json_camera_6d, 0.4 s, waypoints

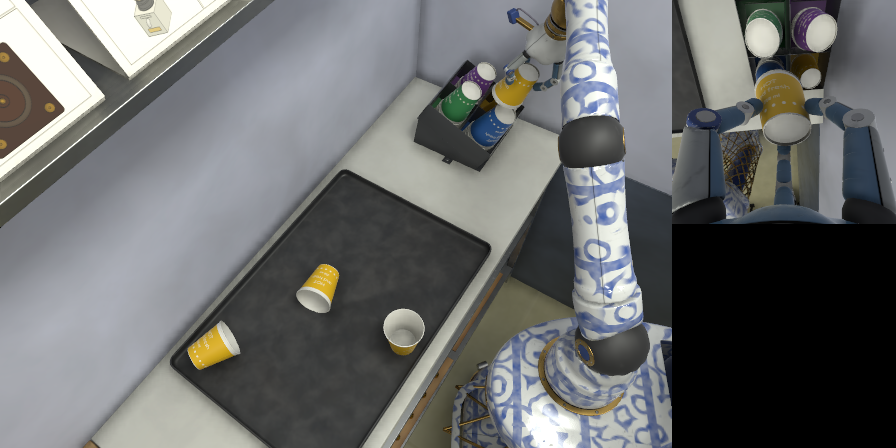R 417 -327 1178, -10 35 93, 93 -29 21, 54, tips 0 -35 146, 30 17 146, -30 17 146. Base. Camera 1111, -7 -56 -83
{"arm": {"position": [0.417, -0.327, 1.178], "rotation": [-0.342, -0.891, 0.299, 0.934, -0.288, 0.211], "gripper": 0.054, "thumb": [0.000, -0.035, 0.146], "index": [0.030, 0.017, 0.146], "middle": [-0.030, 0.017, 0.146]}, "base": [0.000, 0.000, 0.000]}

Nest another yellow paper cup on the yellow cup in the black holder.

{"arm": {"position": [0.467, -0.346, 1.260], "rotation": [-0.080, -0.945, 0.317, 0.994, -0.053, 0.093], "gripper": 0.039, "thumb": [0.000, -0.034, 0.145], "index": [0.027, 0.016, 0.145], "middle": [-0.026, 0.016, 0.145]}, "base": [0.000, 0.000, 0.000]}
